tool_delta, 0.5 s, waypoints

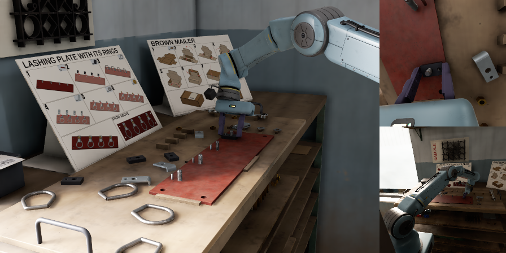R 88 330 1152, -17 91 -38, -91 0 42, 42. Base. Camera 1187, 0 26 96, 100 2 0

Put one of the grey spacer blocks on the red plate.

R500500500500500500515 B500500500
